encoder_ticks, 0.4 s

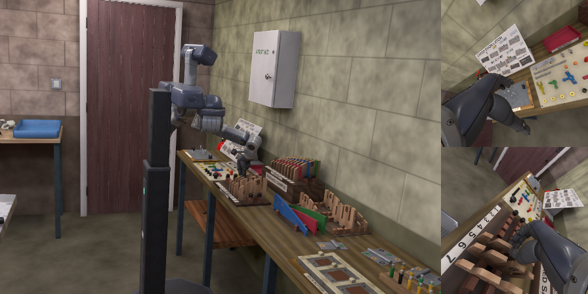R joints -78 78 110 109 -40 -96 -135, 356 10 97, 13 0 -99, -6 100 -1, 0, tips 15 40 124, 24 55 126, 6 55 125, -10 42 56, -22 42 51. L joints 107 59 -29 91 66 -109 -28, 221 611 288, -1 0 -100, -97 -26 1, 96, tips 15 12 123, 21 -106 124, 4 -106 125, -13 -107 122, -28 -104 102. Torso joints 671. Base. Camera -466 -1918 710, 32 92 -22, 95 -32 7
1164,2938,3298,3292,1595,961,517,0,15,40,124,24,55,126,6,55,125,-10,42,56,-22,42,51,3260,2721,1717,3088,2793,806,1730,96,15,12,123,21,-106,124,4,-106,125,-13,-107,122,-28,-104,102,671,0,0,2048

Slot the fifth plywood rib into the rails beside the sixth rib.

1161,2934,3303,3291,1601,966,515,0,17,55,118,22,47,123,5,48,122,-10,43,56,-22,42,51,3260,2722,1718,3088,2794,806,1730,96,15,12,123,21,-106,124,4,-106,125,-13,-107,122,-28,-104,102,671,0,0,2048
